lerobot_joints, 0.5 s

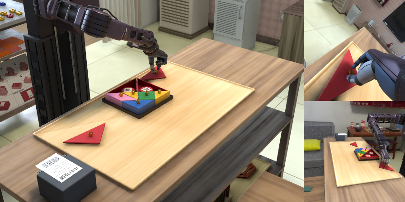R joints 92 12 -119 104 84 -25 0, 377 121 38, 0 0 -100, -5 100 0, 11, tips 13 23 105, 13 57 105, 6 37 62, -8 34 55, -18 32 50. Torso joints 615. Base. Camera 1377 -1167 838, -54 68 -51, 79 62 -1
{"j1.pos": 91.7, "j2.pos": 12.4, "j3.pos": -118.7, "j4.pos": 104.5, "j5.pos": 83.8, "j6.pos": -25.5, "j7.pos": 0.2, "grip.pos": 14, "thumb_x.pos": 12.9, "thumb_y.pos": 22.7, "thumb_z.pos": 104.5, "index_x.pos": 12.8, "index_y.pos": 56.7, "index_z.pos": 105.2, "middle_x.pos": 5.5, "middle_y.pos": 36.5, "middle_z.pos": 62.5, "ring_x.pos": -7.9, "ring_y.pos": 33.9, "ring_z.pos": 55.2, "little_x.pos": -18.1, "little_y.pos": 32.3, "little_z.pos": 49.8, "t1.pos": 615.0, "forward.pos": 0.0, "left.pos": 0.0, "turn_left.pos": 0.0}

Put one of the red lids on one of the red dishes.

{"j1.pos": 89.2, "j2.pos": 12.9, "j3.pos": -117.8, "j4.pos": 103.6, "j5.pos": 82.2, "j6.pos": -26.3, "j7.pos": -0.6, "grip.pos": 1, "thumb_x.pos": 13.0, "thumb_y.pos": 27.7, "thumb_z.pos": 104.6, "index_x.pos": 13.9, "index_y.pos": 47.4, "index_z.pos": 105.4, "middle_x.pos": 5.5, "middle_y.pos": 36.6, "middle_z.pos": 62.7, "ring_x.pos": -7.9, "ring_y.pos": 34.0, "ring_z.pos": 55.2, "little_x.pos": -17.9, "little_y.pos": 32.2, "little_z.pos": 49.6, "t1.pos": 615.5, "forward.pos": 0.1, "left.pos": 0.0, "turn_left.pos": 0.0}
